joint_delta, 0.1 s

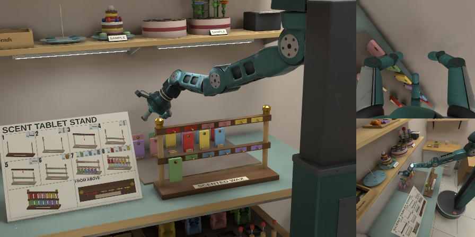R joints -16 60 28 33 -55 45, 798 226 173, 82 4 -58, 33 -85 41, 64, tips 0 -40 153, 35 20 153, -35 20 153. Torso joints 662. Base. Camera -935 697 667, 91 -31 -28, -33 -94 -3

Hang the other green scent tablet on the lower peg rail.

R500494523494485511499t500500500i500500500m500500500 T475
